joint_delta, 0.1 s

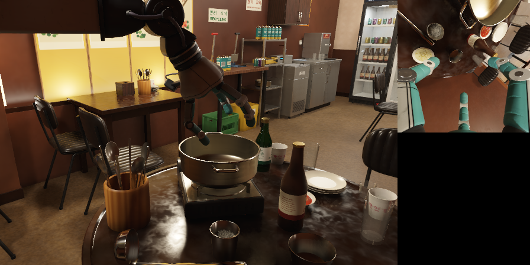R joints -66 152 176 0 -57 0, 419 822 338, 22 49 -84, 35 77 54, 100, tips 0 -58 147, 50 29 147, -50 29 147. Torso joints 810. Camera 821 360 513, -69 66 -31, 69 73 0

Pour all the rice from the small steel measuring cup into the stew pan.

R500500500500499500501t500500500i500500500m500500500 T472
